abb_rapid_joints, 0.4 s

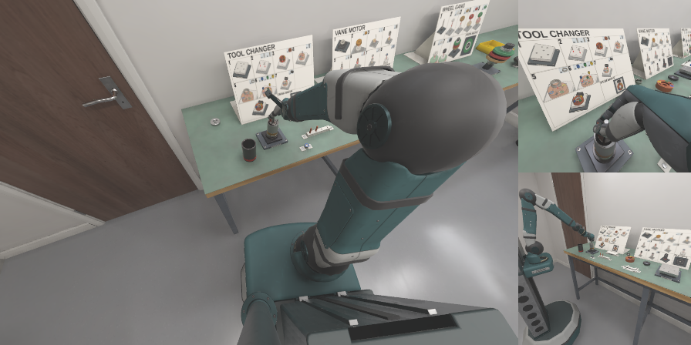R joints -2 4 128 0 55, 576 56 991, 34 51 -79, 78 -63 -7, 0, tips 16 38 124, 17 51 125, 7 45 63. Torso joints 546. Base. Camera 8 166 1483, 52 -5 -85, -10 -99 0
MoveAbsJ [-2.1,4.1,128.0,0.4,55.2], vmax, fine, tool0;
g_MoveTo 0.0;
Set_thumb [16.2,37.8,124.3];
Set_index [17.3,50.6,125.3];
Set_middle [6.5,44.7,62.6];
Set_torso [546.5];
Set_base [0.0,0.0,0.0];

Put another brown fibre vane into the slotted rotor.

MoveAbsJ [-2.3,5.8,125.0,5.4,46.2], vmax, fine, tool0;
g_MoveTo 0.5;
Set_thumb [19.3,48.6,120.7];
Set_index [17.9,47.0,123.1];
Set_middle [6.5,44.8,62.6];
